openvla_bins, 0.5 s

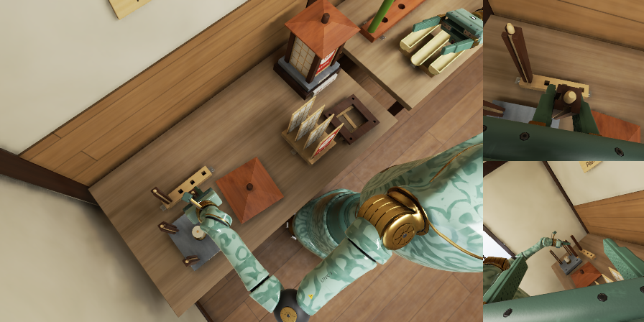R 508 -329 781, -95 30 -3, -26 -76 60, 110. L -164 109 993, -45 -32 83, 78 -60 19, 24. Base. Camera 1215, 1 -29 -96

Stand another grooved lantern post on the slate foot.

128 128 128 128 128 128 255 133 140 130 128 128 128 0 128 128 128
